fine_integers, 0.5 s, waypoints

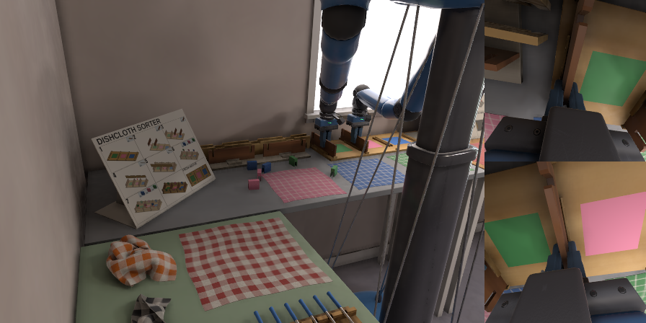R 558 -282 49, 1 1 -100, -6 -100 -1, 12. L 567 -116 47, 1 0 -100, -5 -100 0, 12. Base. Camera -789 868 629, 85 -36 -38, -39 -92 0
55806,-28211,4886,-31296,871,-183,1180,56696,-11577,4748,31392,-843,87,1183,0,0,0

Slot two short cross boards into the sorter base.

55749,-28201,5362,-31276,870,-9,14,56662,-11511,5328,31413,-841,-46,44,-1,-2,-1
